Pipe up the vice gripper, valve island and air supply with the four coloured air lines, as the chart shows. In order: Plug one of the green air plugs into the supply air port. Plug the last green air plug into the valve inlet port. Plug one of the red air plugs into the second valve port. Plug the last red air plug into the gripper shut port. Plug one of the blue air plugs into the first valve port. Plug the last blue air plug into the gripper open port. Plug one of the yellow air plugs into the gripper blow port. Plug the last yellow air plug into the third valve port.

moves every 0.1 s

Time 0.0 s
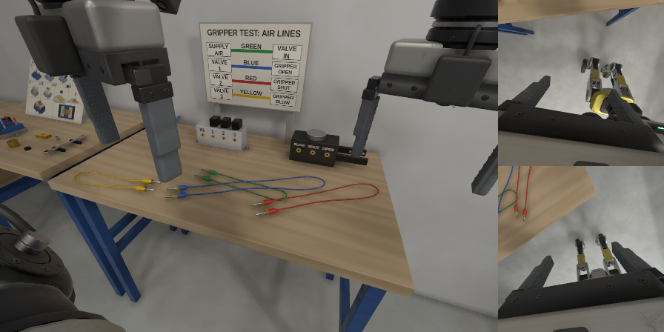C533 R548537305500600500578500438110e584493243 L471530302500600500578500438110e402494291 E538533

hold
B500500502
B500500506
B500500512
B500500518
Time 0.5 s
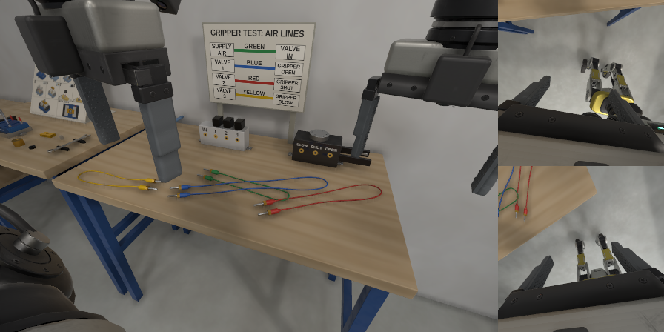C533 R548537305500600500578500438110e584493243 L471530302500600500578500438110e402494291 E538533

B500500525
B500500531
L499500500 B500500537
R499500500 B500500542
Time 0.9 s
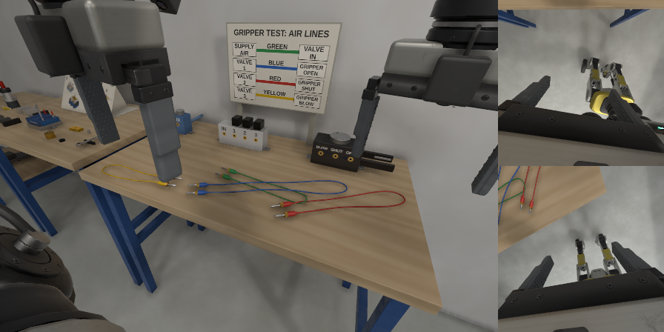C533 R548537305500600500578500438110e584493243 L471530302500600500578500438110e402495291 E538533

B500500547
B500500552
B500500557
B500500562
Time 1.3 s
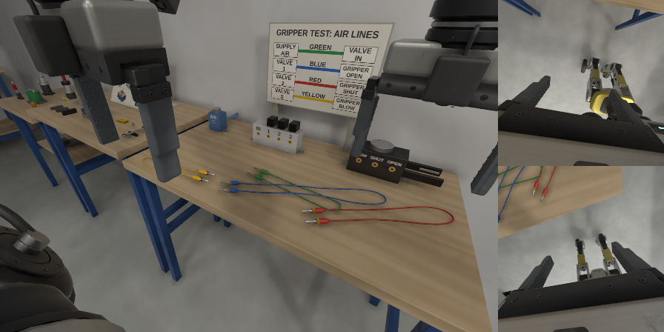C533 R548537305500600500578500438110e584493243 L471530302500600500578500438110e402495291 E538533

R500500501 B500500567
B500500570
R499500500 B500500574
B500500577
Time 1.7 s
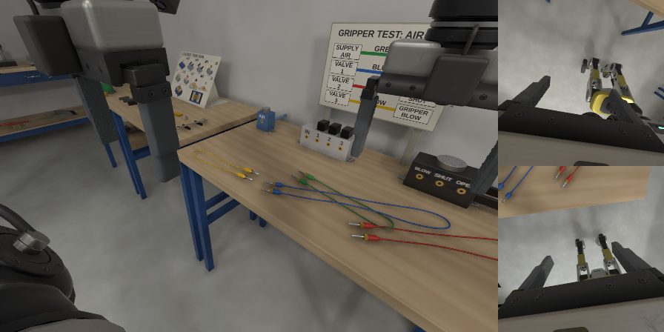C533 R548537305500600500578500438110e584493244 L471530302500600500578500438110e402495291 E538533

B500500580
B500500582
B500500584
B500500585
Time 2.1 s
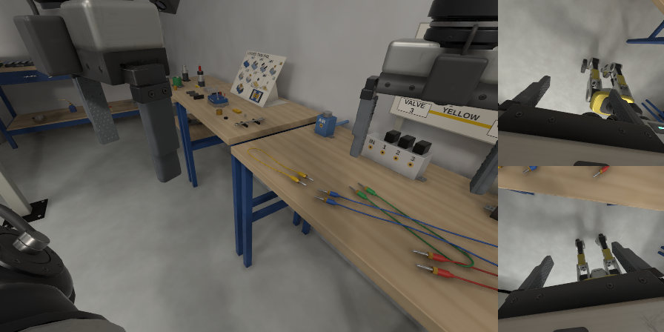C533 R548537305500600500578500438110e584493244 L471530302500600500578500438110e402495291 E538533

L499500499 B500500586
B500500587
B500500587
B500500587
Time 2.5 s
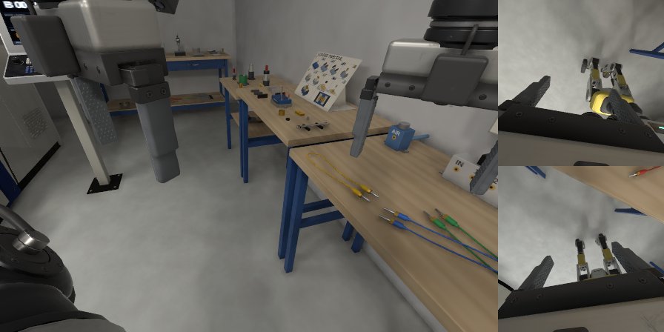C533 R548537305500600500578500438110e584493244 L470530302500600500578500438110e402495291 E538533

B500500586
B500500585
B500500584
B500500582
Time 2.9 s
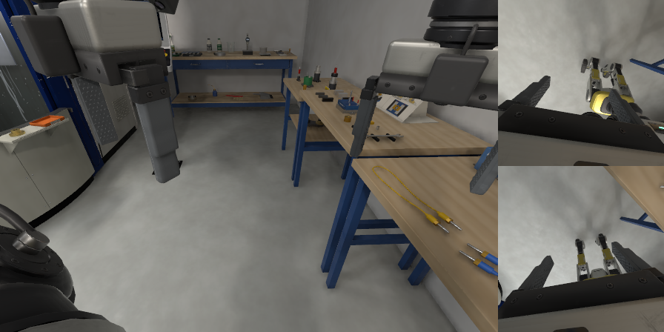C533 R548537305500600500578500438110e584493244 L470530302500600500578500438110e402495291 E538533

B500500579
B500500575
B500500572
B500500569
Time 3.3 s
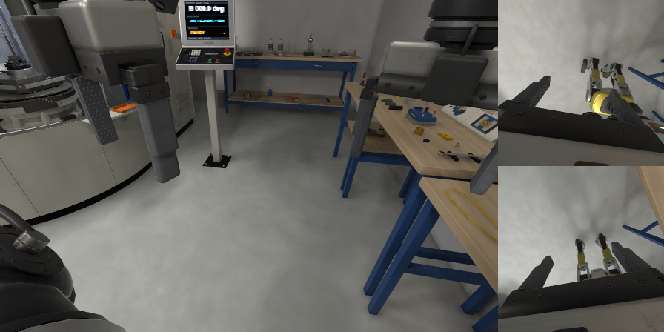C533 R548537305500600500578500438110e584493244 L470530302500600500578500438110e402495291 E538533

B500500565
B500500560
L501500500 B500500556
R501500500 B500500551
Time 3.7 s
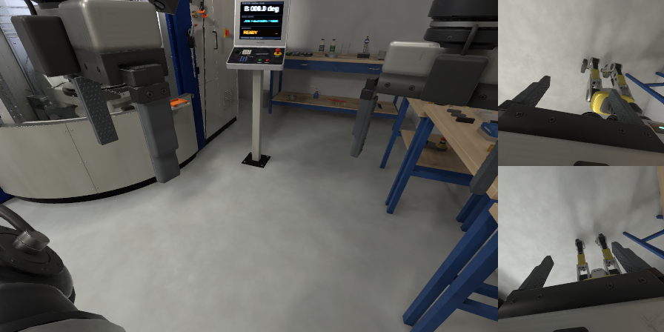C533 R548537305500600500578500438110e584493244 L470530302500600500578500438110e402495291 E538533

B500500546
B500500540
B500500534
B500500528
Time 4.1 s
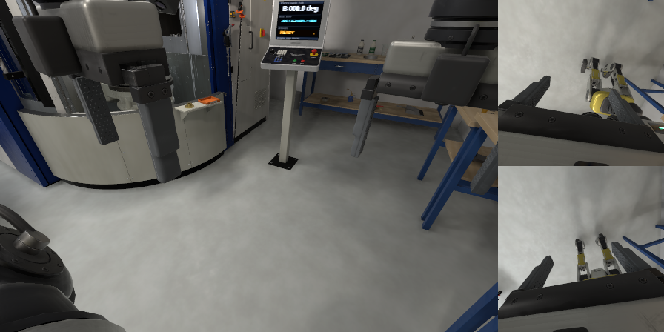C533 R548537305500600500578500438110e584493243 L471530302500600500578500438110e402495291 E538533

B500500523
L501500501 B500500517
R501500499 B500500510
hold
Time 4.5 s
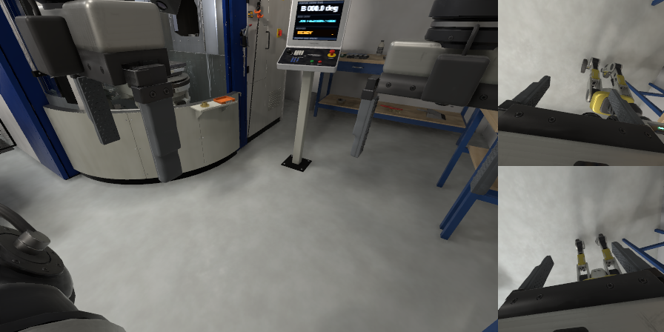C533 R548537305500600500578500438110e584493243 L471530302500600500578500438110e402495291 E538533

B504500498
B511500492
B519500486
B527499479
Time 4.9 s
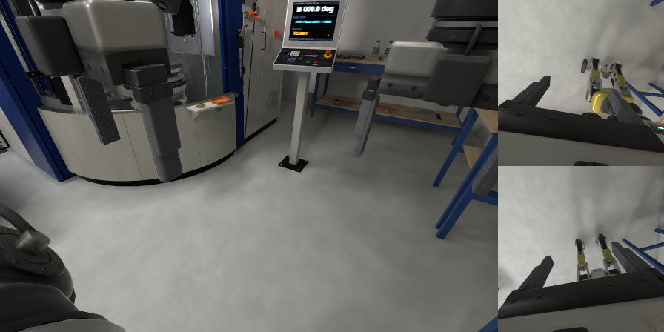C533 R548536305500600500578500438110e584493243 L471530302500600500578500438110e402495292 E538533

B535499474
B541499469
B547499464
B553498459
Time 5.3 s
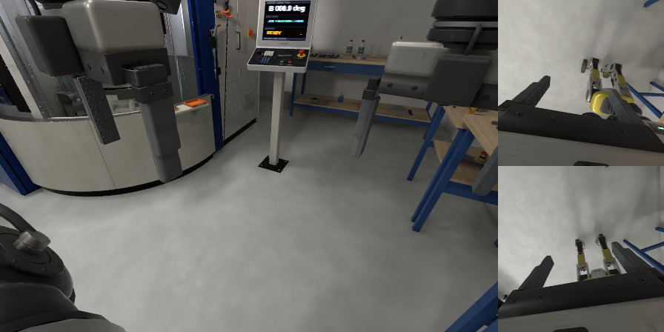C533 R548536305500600500578500438110e584493243 L471530302500600500578500438110e402495292 E538533

B559498455
R502501500 L502500501 B563497452
B567497449
B569496447
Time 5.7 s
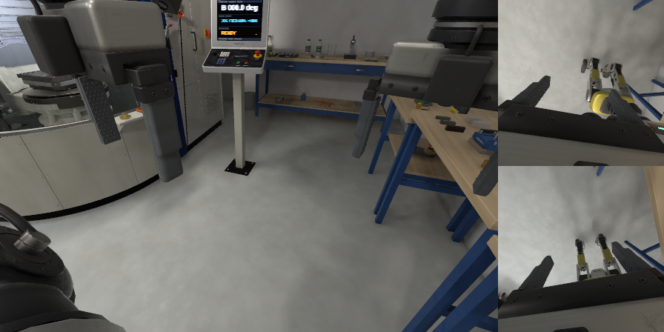C533 R548537305500600500578500438110e584493243 L471530302500600500578500438110e402494292 E538533

B571496446
B572496445
B573497445
B572497445
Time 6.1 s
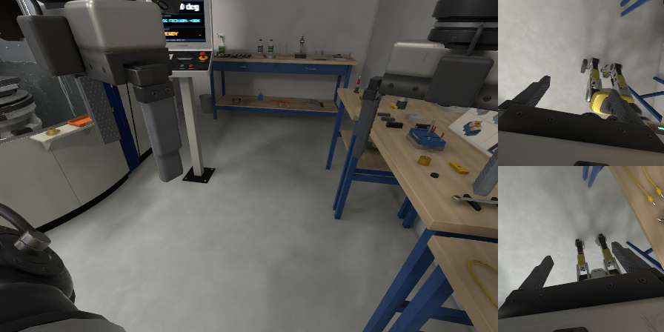C533 R548537305500600500578500438110e584493243 L471530302500600500578500438110e402494291 E538533

B570496446
B568496448
B565497451
B560498454
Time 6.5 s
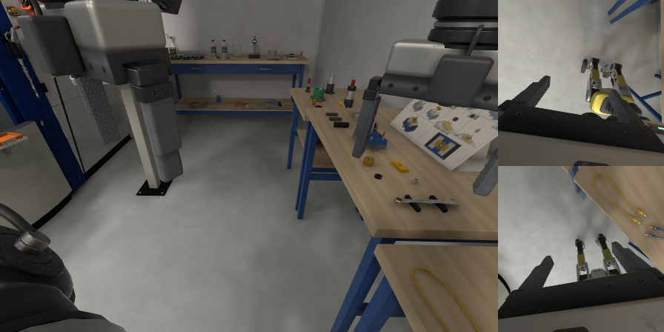C533 R548537305500600500578500438110e584493243 L471530302500600500578500438110e402494291 E538533

B555498457
B550498461
B544499466
B537499472
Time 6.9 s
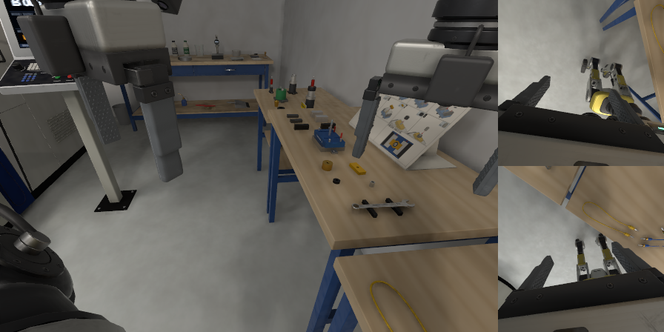C533 R548537305500600500578500438110e584493243 L471530302500600500578500438110e402494291 E538533

B530499478
R499499499 B522500483
R499499500 L499500498 B514500489
B507500495
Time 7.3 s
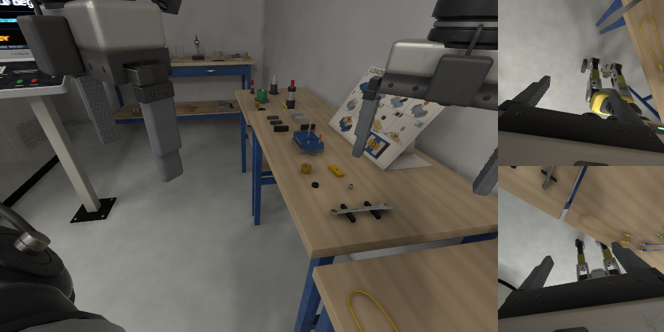C533 R548537305500600500578500438110e584493243 L471530302500600500578500438110e402494291 E538533

hold
hold
hold
hold
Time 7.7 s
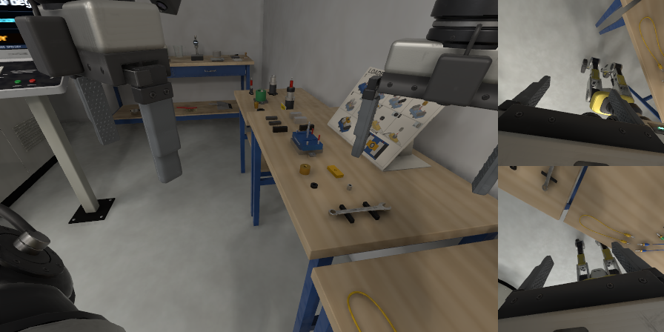C533 R548536305500600500578500438110e584493243 L471530302500600500578500438110e402495291 E538533

hold
E496501
E482503
E459506
E430510
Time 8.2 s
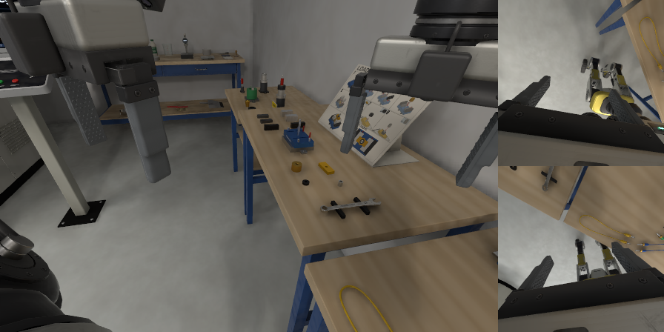C533 R543536308500600500582500443110e583493249 L466530300500600500582500443110e398494285 E535533

E401515
E375519
E354522
E339524
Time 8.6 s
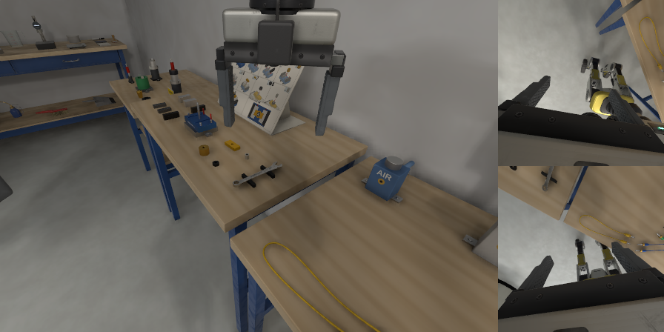C537 R501535319500600500599500487110e564492285 L437528277500600500599500487110e383493232 E507537

E331525
E330525
E336525
E348523
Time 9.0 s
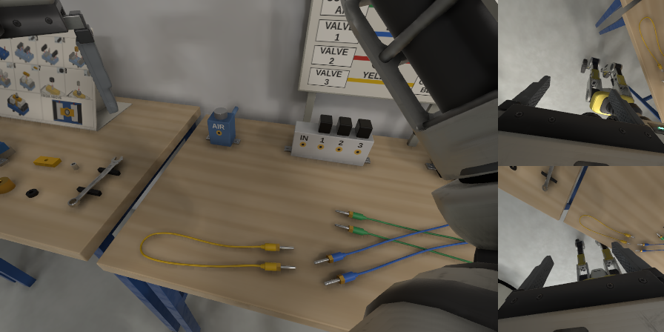C543 R441532298500600500583500556110e510489314 L421526223500600500583500556110e410490155 E466544

E366520
E390516
E418512
E450507
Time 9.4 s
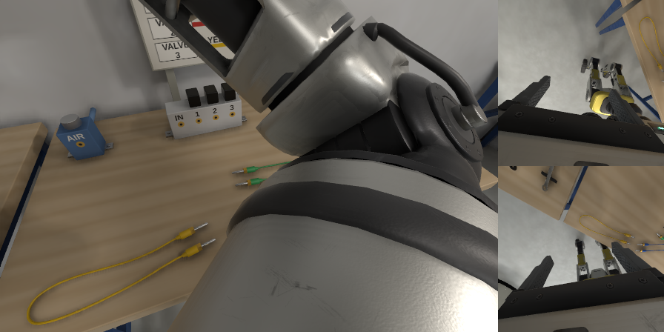C548 R415531261500600500544500590110e467488309 L434524186500600500544500590110e459489121 E436548

hold
hold
hold
hold
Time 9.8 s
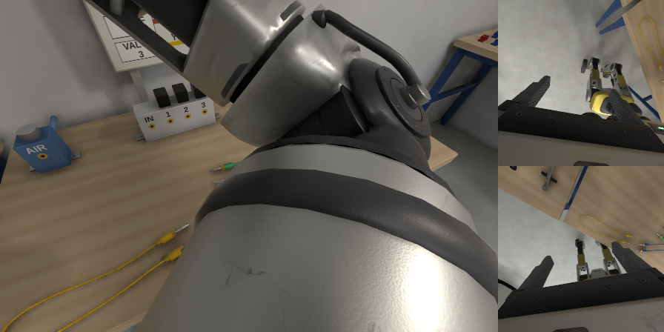C549 R412531253500600500537500593110e461487306 L438524180500600500536500593110e468489118 E431549

hold
hold
R504503506500499501460
R509507513500497501460
R516514526501495502460
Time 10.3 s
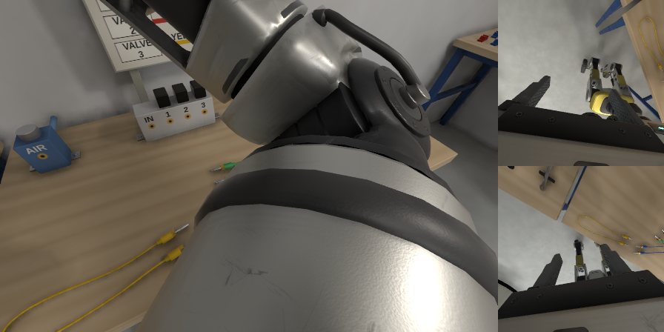C549 R415533257499600500534500594065e462488309 L438524180500600500536500593110e468489118 E431549

R522520536501493503460
R528524544501491504461e529509550
R531526547501490505500e535512551
R532527548502490505500e539517550
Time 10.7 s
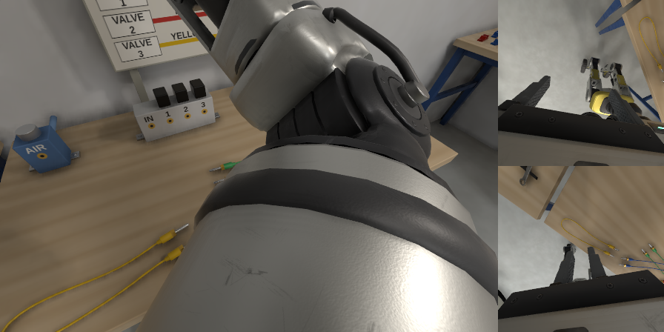C549 R427543276491600501521501598026e473492330 L438524180500600500536500593110e468489118 E431549

R531528549501491505500e543521547
R531528549501491504500
R532527548501490504500
R532527548501490505500
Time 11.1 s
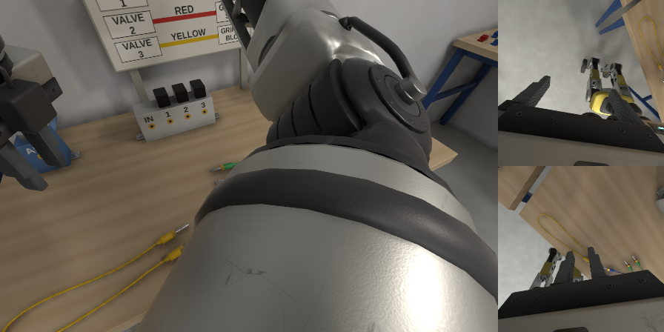C549 R440555296484599501507500600026e494503348 L438524180500600500536500593110e468489118 E431549

R532527548501490505500
R532527548500490504500
R532527547500490504500
R534527546500491505500
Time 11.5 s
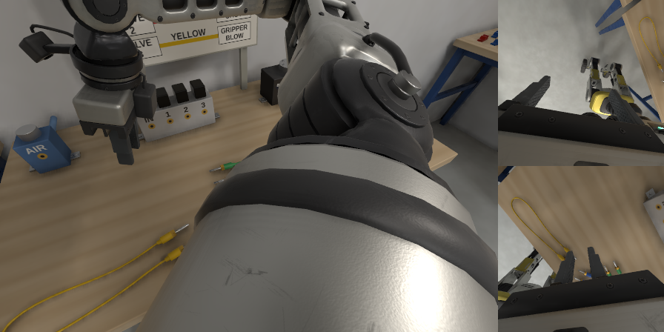C549 R454567317477597497492501600026e523520357 L438524180500600500536500593110e468489118 E431549

R537527544500491505500
R540527542500490505500
R542528539500490505500e570535466
R544528535500490505500e562533459
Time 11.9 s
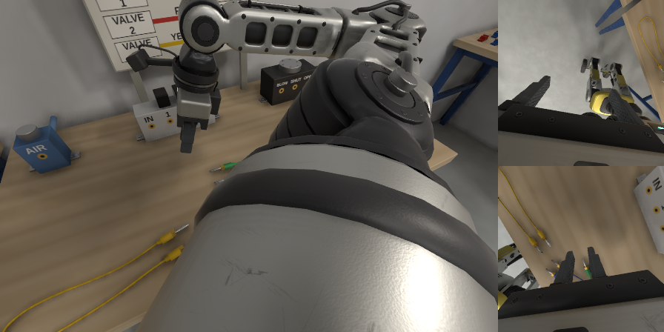C549 R471579334470595493478500597026e556535347 L438524180500600500536500593110e468489118 E431549

R545527532499490505500e554527455
R541529528499491504500e541519459
R533530523499492503500
R516526512500495502500
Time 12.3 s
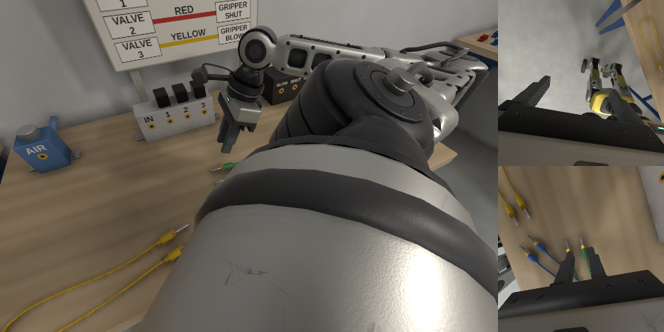C549 R487591345465593487466501594026e574544330 L438524180500600500536500593110e468489118 E431549

R502519503
R497510500501499500500
hold
hold
hold
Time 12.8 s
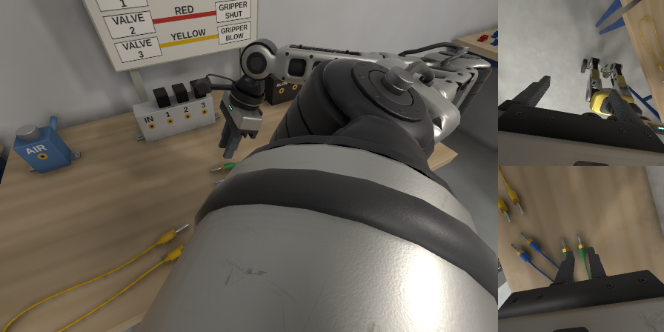C549 R486595345465593487465500593026e574544330 L438524180500600500536500593110e468489118 E431549

hold
R500507500
R500515500500499500500
R500524500e498503501
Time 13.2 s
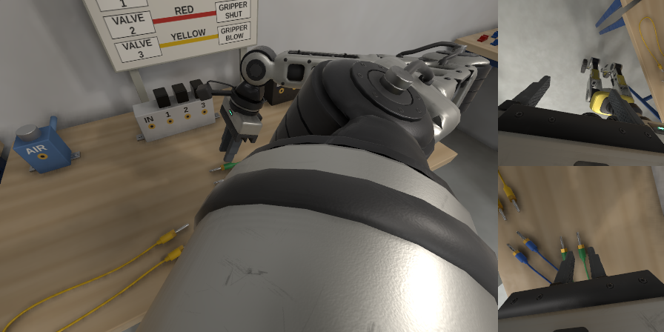C549 R486599345465593487464500593026e574543330 L438524180500600500536500593110e468489118 E431549

R499529500500498500500
R500525500
R501517500
R500508500
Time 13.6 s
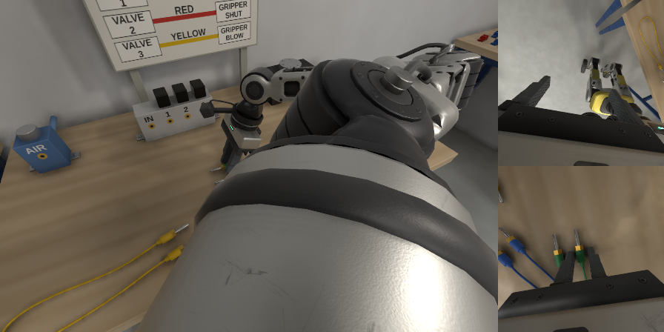C549 R486608345465593486462500593026e573544331 L438524180500600500536500593110e468489118 E431549

hold
hold
R500501500500500500474
hold
hold
